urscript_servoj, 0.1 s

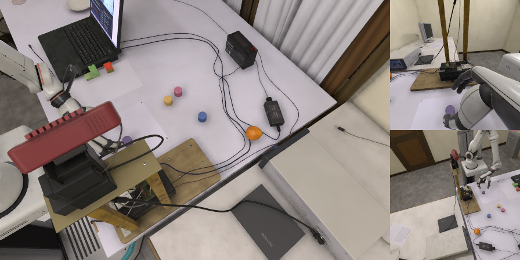R joints -42 23 140 144 -69 52, 418 36 100, 56 -22 -80, -35 -93 1, 74, tips 21 18 177, 34 114 178, 9 114 178, -14 57 94, -30 56 85. Torso joints 528. Camera 441 -441 860, 26 39 -89, 83 -55 0
servoj([-0.7341, 0.4021, 2.4467, 2.5129, -1.2100, 0.9102])
rq_move(116)
set_thumb([0.021, 0.018, 0.177])
set_index([0.034, 0.114, 0.178])
set_middle([0.009, 0.114, 0.178])
set_ring([-0.014, 0.057, 0.094])
set_little([-0.030, 0.056, 0.085])
set_torso([0.528])

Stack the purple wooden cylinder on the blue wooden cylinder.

servoj([-0.7281, 0.3985, 2.4452, 2.5103, -1.2031, 0.9003])
set_thumb([0.022, 0.018, 0.177])
set_little([-0.030, 0.055, 0.084])
